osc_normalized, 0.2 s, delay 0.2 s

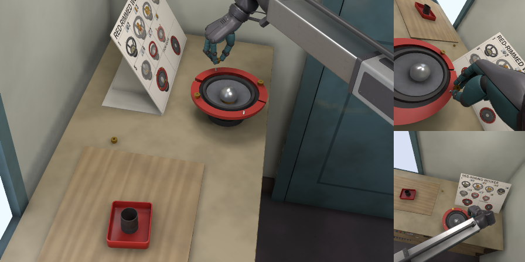R 742 -399 145, -1 0 -100, 69 73 -1, 10, tips 15 35 122, 23 60 122, 6 60 123, -8 29 66, -17 31 59. Base. Camera 383 819 1059, 23 -68 -70, -92 -37 7

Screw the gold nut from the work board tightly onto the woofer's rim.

[0.001, 0.003, -0.051, 0.000, 0.000, 0.000, 1.00, 0.000, 0.000, 0.000, 0.000, 0.000, 0.000, 0.000, 0.000, 0.000, 0.000, 0.000, 0.000, 0.000, 0.000, 0.000, 0.000, 0.000, 0.000]
